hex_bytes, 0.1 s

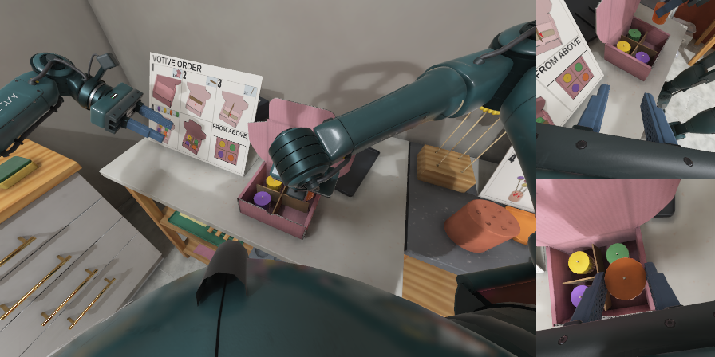R 86 354 294, 23 84 50, 91 0 -42, 46. L -249 294 406, 82 57 -8, -9 0 -100, 40. Base. Head -9 49. Camera 507, 0 76 65, 100 0 0

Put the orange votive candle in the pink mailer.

78C7B484080D83980CA21800800800800800800A2E800800800800800
